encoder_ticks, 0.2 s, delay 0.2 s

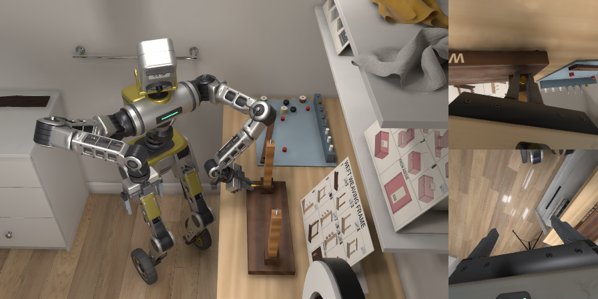R joints -24 129 35 113 -56 81 -140, 376 -275 288, 0 0 -100, 0 100 0, 110. L joints 96 13 -131 114 68 -100 149, 383 197 56, 32 69 -65, -75 60 26, 15. Torso joints 403. Base. Camera 1310 -662 1437, -58 45 -68, 61 79 0
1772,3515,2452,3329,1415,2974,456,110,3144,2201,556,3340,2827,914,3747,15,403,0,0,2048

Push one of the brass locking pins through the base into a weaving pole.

1772,3515,2451,3329,1415,2974,456,110,3149,2215,550,3338,2818,922,3732,0,403,0,0,2048
